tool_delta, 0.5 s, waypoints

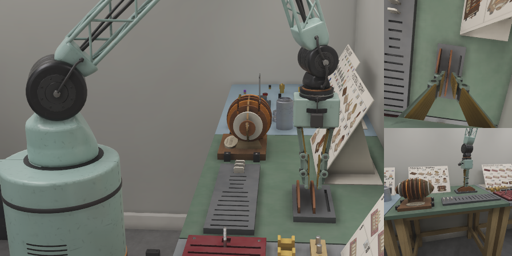R 315 638 1546, -1 100 0, 99 1 -14, 21. Base. Camera 700, -1 29 96, 100 3 0

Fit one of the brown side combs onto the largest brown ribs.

R500499504499500500500 B500500500
